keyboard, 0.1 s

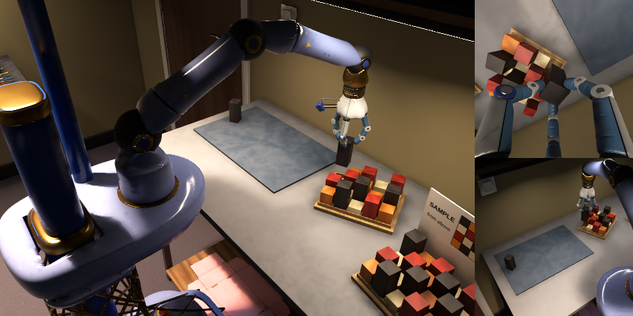R 315 648 1027, 0 100 -1, 49 1 87, 37, tips 0 -24 145, 24 13 146, -25 13 146. Base. Camera 817, -1 57 82, 100 2 0

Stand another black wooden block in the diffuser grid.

> f13 x15 middle 1 1 -1
